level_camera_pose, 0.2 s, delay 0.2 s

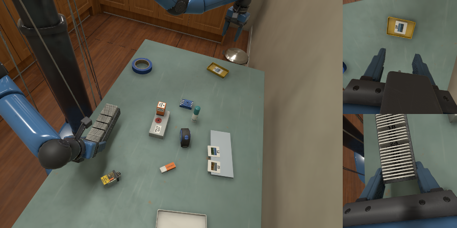R -211 682 371, 15 79 60, 97 0 -23, 62. L 352 537 933, 0 100 0, 80 0 -60, 57. Base. Camera 773, 8 79 61, 99 -11 0
R447671343515579560597500477062 L588634483500600500580500440057 B500500500

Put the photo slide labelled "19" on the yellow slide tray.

R444676345513578561598500480052
